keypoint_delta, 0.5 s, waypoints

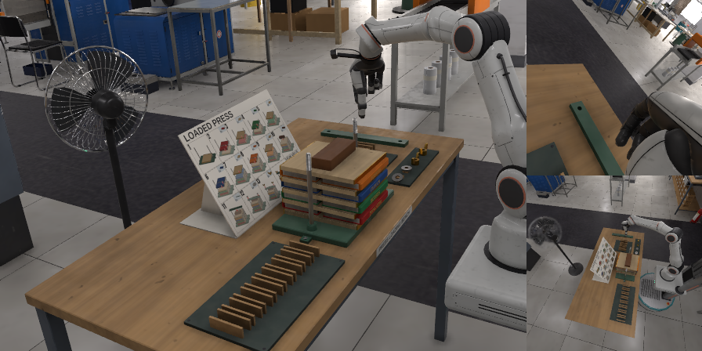R 270 608 1823, -1 100 -1, 3 1 100, 53, tips 22 8 177, 23 102 157, 9 62 105, -14 57 94, -31 56 84. Base. Camera 762, -3 41 91, 100 8 0

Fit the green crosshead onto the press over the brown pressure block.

R517564567487500531519498475t501525480i500498499m500500501r500500499l501500500
